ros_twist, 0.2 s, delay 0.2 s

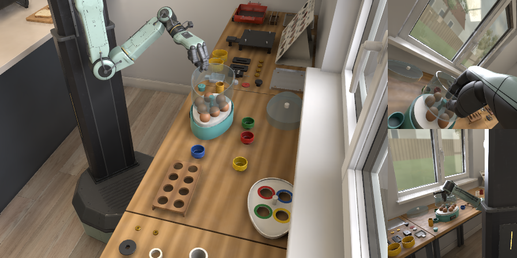R 331 326 215, 43 3 -90, 90 6 43, 2, tips 19 45 148, 31 66 150, 8 67 149, -14 51 68. Base. Camera 1420 -423 957, -65 42 -63, 55 83 -1

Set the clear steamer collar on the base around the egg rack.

twist: {linear: {x: 0.001, y: 0.001, z: -0.040}, angular: {x: -0.03, y: -0.01, z: -0.02}}
gripper: {position: 0.000}
thumb: {thumb_x: 0.000, thumb_y: 0.000, thumb_z: 0.000}
index: {index_x: 0.000, index_y: 0.000, index_z: 0.000}
middle: {middle_x: 0.000, middle_y: 0.000, middle_z: 0.000}
ring: {ring_x: 0.000, ring_y: 0.000, ring_z: 0.000}
cmd_vel: {linear: {x: 0.000, y: 0.000}, angular: {z: 0.00}}
